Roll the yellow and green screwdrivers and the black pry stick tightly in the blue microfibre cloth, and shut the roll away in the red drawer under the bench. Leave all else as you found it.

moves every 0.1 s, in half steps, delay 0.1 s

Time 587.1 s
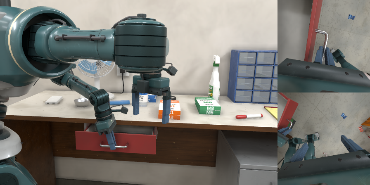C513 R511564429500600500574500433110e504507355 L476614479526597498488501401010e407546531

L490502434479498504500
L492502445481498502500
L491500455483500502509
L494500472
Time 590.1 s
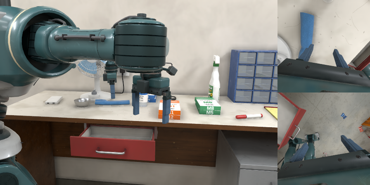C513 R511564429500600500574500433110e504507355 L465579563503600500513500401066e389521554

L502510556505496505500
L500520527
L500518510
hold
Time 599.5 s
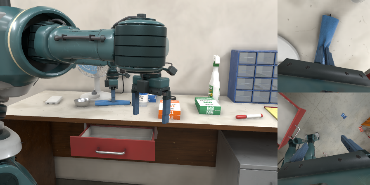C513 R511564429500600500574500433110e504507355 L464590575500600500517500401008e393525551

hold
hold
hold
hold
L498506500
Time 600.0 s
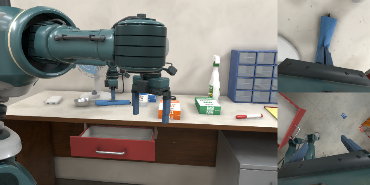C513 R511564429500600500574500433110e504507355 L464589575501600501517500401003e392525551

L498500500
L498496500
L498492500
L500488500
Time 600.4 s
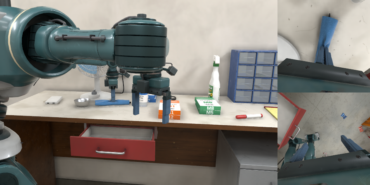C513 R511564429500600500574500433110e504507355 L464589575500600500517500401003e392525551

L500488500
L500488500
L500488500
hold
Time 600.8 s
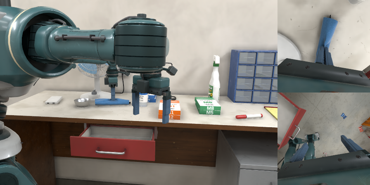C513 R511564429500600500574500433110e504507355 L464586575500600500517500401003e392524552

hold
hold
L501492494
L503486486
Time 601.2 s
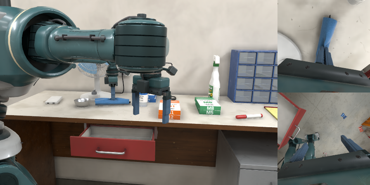C513 R511564429500600500574500433110e504507355 L464586575500600500517500401003e392523552

L502486480
L504490474
L505492466
L507496461
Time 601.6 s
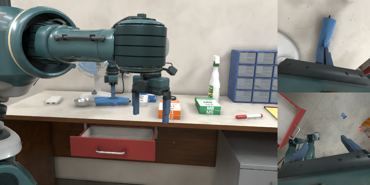C513 R511564429500600500574500433110e504507355 L464583570500600501517500401003e391523552

L506498456
L506500456e504498501
L506498456e504494501
L507498459
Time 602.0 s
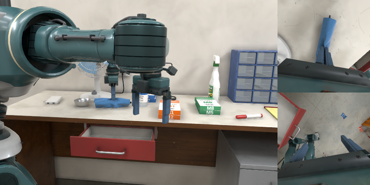C513 R511564429500600500574500433110e504507355 L466583561500600501517501401003e390523553

L507498459
L506500456498500502500
L505498458
L505498466
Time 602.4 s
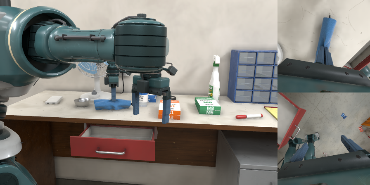C513 R511564429500600500574500433110e504507355 L467582553500600500517500401003e391523552

L504500480
hold
hold
hold
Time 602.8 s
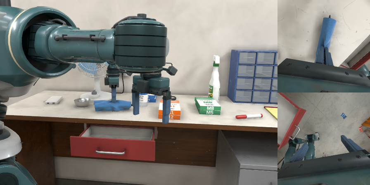C513 R511564429500600500574500433110e504507355 L468582548500600500517500401003e392523551

L498498498
L502496480502506500500
L509496461502512500500
L512494447502514500500
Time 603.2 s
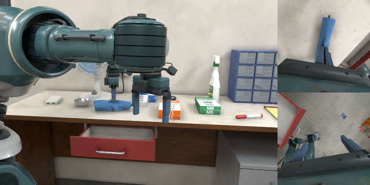C513 R511564429500600500574500433110e504507355 L468582546500600500515500401003e393523551

L512494443502514500500
L512494445502516498500
L510494445500516498500
L510494443500516500500
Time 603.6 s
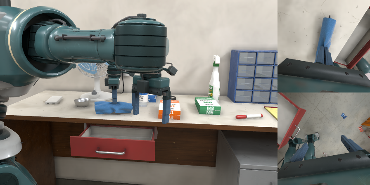C513 R511564429500600500574500433110e504507355 L471581533500600502503502400003e397524549

L510494443502514500500
L510496443502514500500e526494485
L509498442502512500500
L504500444502508500500
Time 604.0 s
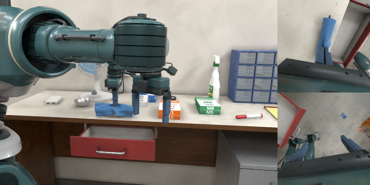C513 R511564429500600500574500433110e504507355 L473580522500600503493503400003e402523546

L498504442500506500500
L496508442
L494510443
L493516447502500500500
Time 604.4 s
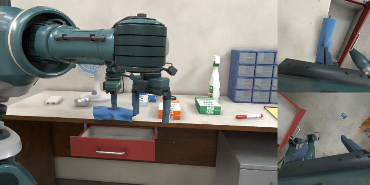C513 R511564429500600500574500433110e504507355 L473581508500600504488504401003e406525543

L494526452
L496538462
L497544477
L498550489
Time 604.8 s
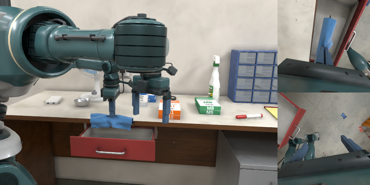C513 R511564429500600500574500433110e504507355 L472587499500600505488505401003e409528539

L498552498e499518494
L500554500
L500552500500500498500
L498550498
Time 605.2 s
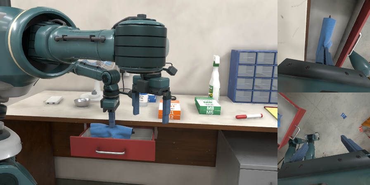C513 R511564429500600500574500433110e504507355 L472599498500600505489505401003e409533537

L499546496
L500542492
L499534487
L498524483
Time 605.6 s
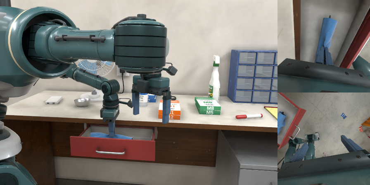C513 R511564429500600500574500433110e504507355 L472609497501600505488505401003e409538535

L498518481498500500500
L498514481498500502500
L498512481498500502500
L498508483496500499500
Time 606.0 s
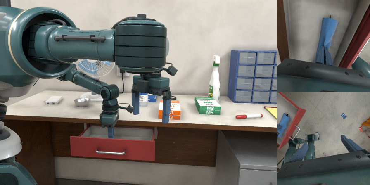C513 R511564429500600500574500433110e504507355 L471613493500600504489504401003e409541532

L497506485496500499500
L498504491
hold
hold
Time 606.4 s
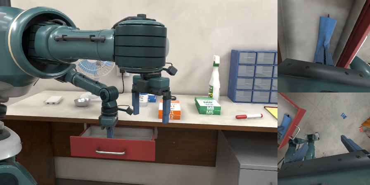C513 R511564429500600500574500433110e504507355 L471614490501600502489502401003e409543531

hold
L500502498
L499504494498500502500
L499506494
L499504494498500500500
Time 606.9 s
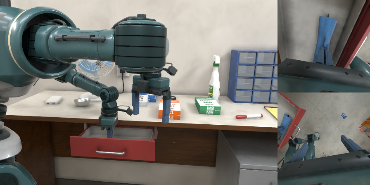C513 R511564429500600500574500433110e504507355 L471614490500600501489501401003e410543531

hold
hold
hold
L500504502500500500510
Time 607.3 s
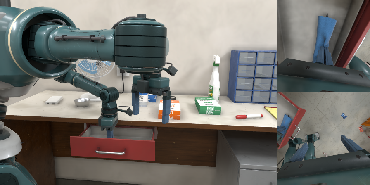C513 R511564429500600500574500433110e504507355 L471615489500600500489500401003e410544530

hold
hold
hold
L500496500500500500509
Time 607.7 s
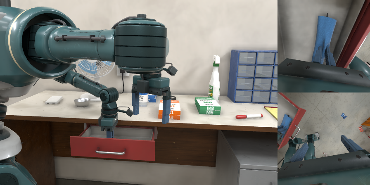C513 R511564429500600500574500433110e504507355 L471615489500600500489500401013e409544530

L500492500
L502486500
L502482500
L506476499
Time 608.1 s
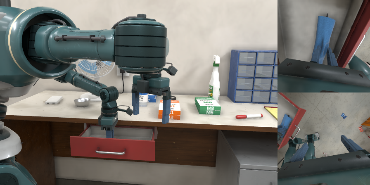C513 R511564429500600500574500433110e504507355 L471614489500600500489500401022e409543531

L510470500500500498500
L521468498499500496478
L535476498497500495500e518482492
L550488495497500495500
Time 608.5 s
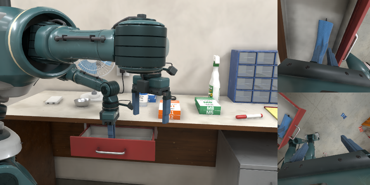C513 R511564429500600500574500433110e504507355 L473608489502600500489500401019e411541531

L559498492497500493500
L563504491496500491500
L565506492496500491500
L565506492496500491500
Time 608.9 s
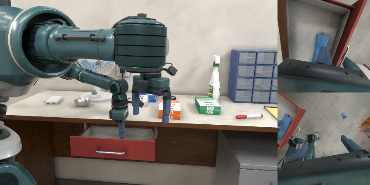C513 R511564429500600500574500433110e504507355 L485606488507600497489498401000e417539526

L566506490496500491500
L559506492496500491500
L548504494497500493500
L531502497499500494500
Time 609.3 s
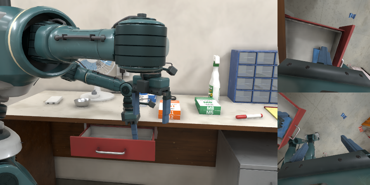C513 R511564429500600500574500433110e504507355 L499608486512599494488495401000e423539516

L515500497499500496500
hold
hold
hold
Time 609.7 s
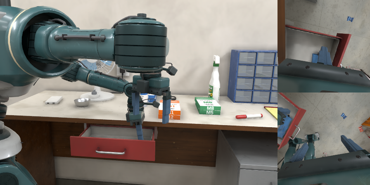C513 R511564429500600500574500433110e504507355 L503608485515599493488495401000e425539512

L495516505504500501500
L492530510506500499500
L491534512506500499500
L490532510506500499500
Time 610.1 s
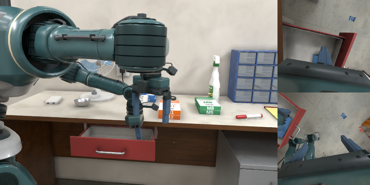C513 R511564429500600500574500433110e504507355 L502612487515599496488498401000e424540512

L490530506
L493524503
L491516502
L489508502
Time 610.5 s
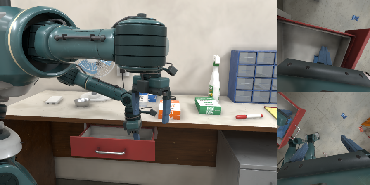C513 R511564429500600500574500433110e504507355 L500618488515599498488500401000e423543511

L487502501e494498517
L485500501
L485500503
L485500503
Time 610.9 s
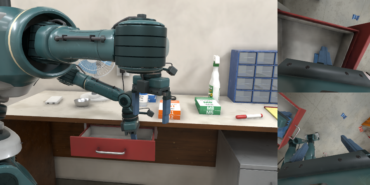C513 R511564429500600500574500433110e504507355 L498618488516599498488500401000e421543515

L485500503
L490500500
L502498498
L515496497
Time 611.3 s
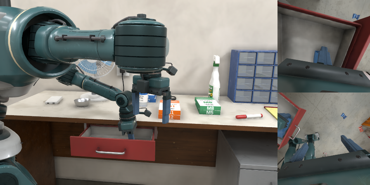C513 R511564429500600500574500433110e504507355 L495618489516599498488500401000e419544518

L522488495
L522480493498500500500
L520470492
L518464492496500501500
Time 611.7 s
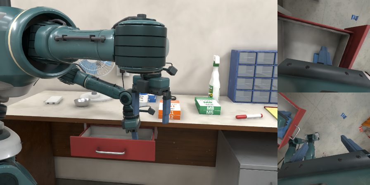C513 R511564429500600500574500433110e504507355 L499616488516599497488499401000e422542514

L514464493
L511470494
L507484495498500500500
hold
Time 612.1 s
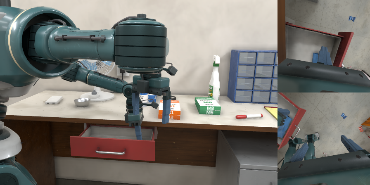C513 R511564429500600500574500433110e504507355 L502609486515599496488497401000e424539513

L500500502
hold
L500496500
L500478500
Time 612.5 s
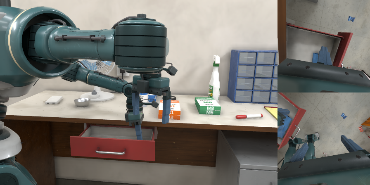C513 R511564429500600500574500433110e504507355 L502608486515599495488496401000e424539513

L500456500
L495430495e503466525
L483420486500500502500e499462531
L455448461497500505500e489484530
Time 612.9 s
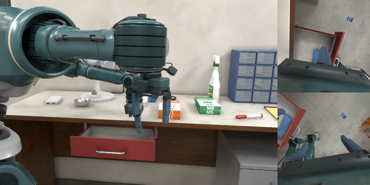C513 R511564429500600500574500433110e504507355 L502596485515599495488497401000e424535517

L428486437492500508500e480510526
L411510429489502512500e477524520
L408520435488502516500
L415528440488502518500
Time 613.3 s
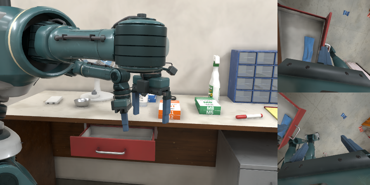C513 R511564429500600500574500433110e504507355 L486593473509599489488490401000e421535523

L428530445488502518500
L452526457493502513500
L476520468
L490512481500500502500
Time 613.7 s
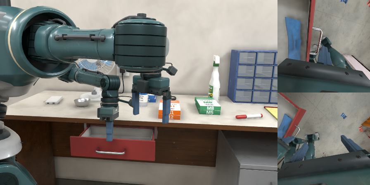C513 R511564429500600500574500433110e504507355 L473599462499599483488483402000e417541522

hold
hold
hold
L501524496
L500548492
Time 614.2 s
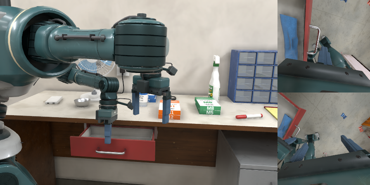C513 R511564429500600500574500433110e504507355 L472600461498598483488483402000e418542521

L498562491502500500500
L500564498504500499500
L504546521511500498500e501504494
L506522548517500498500
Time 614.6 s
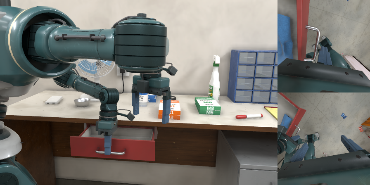C513 R511564429500600500574500433110e504507355 L472612459498599484489484402000e417547517

L507506561521500496500
L509504572523500497500
L507502569523500499500
L509502570525498497500
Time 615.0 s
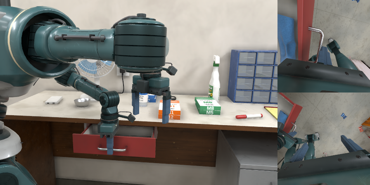C513 R511564429500600500574500433110e504507355 L473615470500600498488498401000e417545520

L508500567523498497500
L509500570523500497500
L509500570523500497500
L510498566523500497500
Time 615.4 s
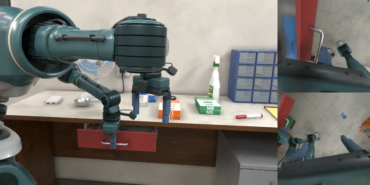C513 R511564429500600500574500433110e504507355 L475615482502599513488513402000e417542522

L509498561519500498500e504482509
L507498553515500497500
L507498541511500498500
L506498530
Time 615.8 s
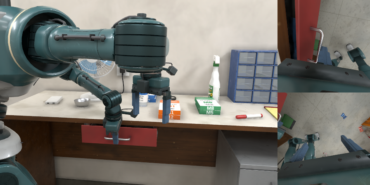C513 R511564429500600500574500433110e504507355 L476615497504596528489529405000e417539525

L505498526
L504496521
L501492496
L498482471
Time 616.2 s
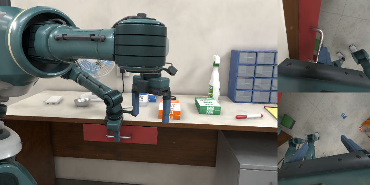C513 R511564429500600500574500433110e504507355 L477615502503595530488530405000e417538526

L495458456
L495436458
L496422462e518464500
L496416464500500500540e518460500
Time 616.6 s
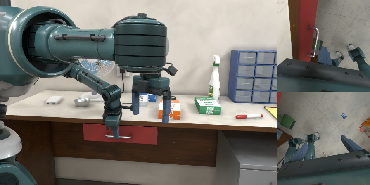C513 R511564429500600500574500433110e504507355 L476606495504595531489531406000e419535525

L496412471500500500540e516460500
L499412477500500500540
L499428485500500500540
L498448491500500502540
